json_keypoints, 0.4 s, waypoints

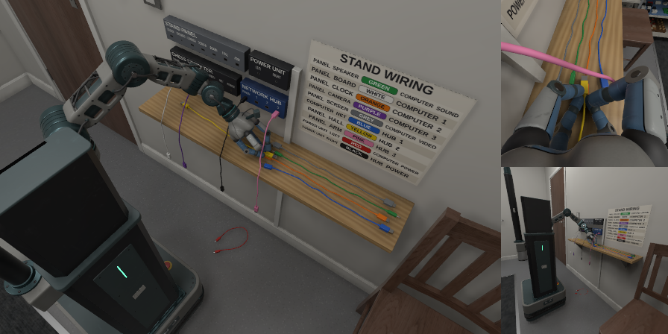R -286 -582 799, -71 -12 -70, 36 78 -50, 9, tips 0 -14 157, 21 0 124, 0 14 160, -14 0 160. Base. Camera -701 50 1693, 36 -49 -80, -80 -60 0
{"arm": {"points": [-201.0, -567.7, 882.2, -291.2, -593.3, 805.9, -280.7, -570.8, 791.3], "thumb": [0.0, -13.8, 157.3], "index": [20.7, 0.0, 124.4], "middle": [0.0, 14.0, 160.2], "ring": [-14.4, 0.0, 159.8]}, "base": [0.0, 0.0, 0.000]}

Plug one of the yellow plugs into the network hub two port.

{"arm": {"points": [-188.6, -553.1, 901.7, -275.0, -583.0, 823.3, -269.0, -566.8, 813.1], "thumb": [0.0, -13.7, 157.3], "index": [20.8, 0.0, 124.5], "middle": [0.0, 6.8, 157.3], "ring": [-6.0, 0.0, 156.1]}, "base": [0.2, 0.0, 0.000]}
